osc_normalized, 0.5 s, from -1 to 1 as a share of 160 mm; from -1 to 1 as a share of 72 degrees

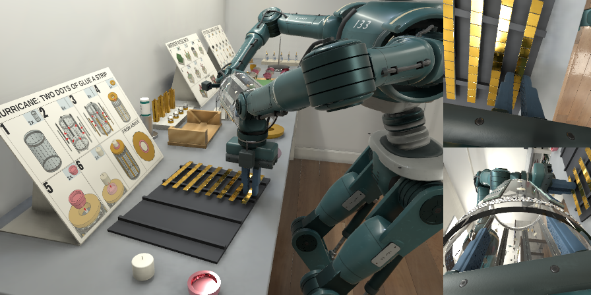R 389 -22 187, -25 97 -2, 30 6 -95, 82. L 368 196 26, -1 0 -100, -94 34 1, 11. Base. Camera 397 949 459, 5 -92 -40, -100 -5 0

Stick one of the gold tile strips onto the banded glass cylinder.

[0.000, 0.000, 0.000, 0.000, 0.000, 0.000, -1.00, -0.019, -0.011, 0.634, -0.040, -0.030, -0.153, 0.87, 0.000, 0.000, 0.000]
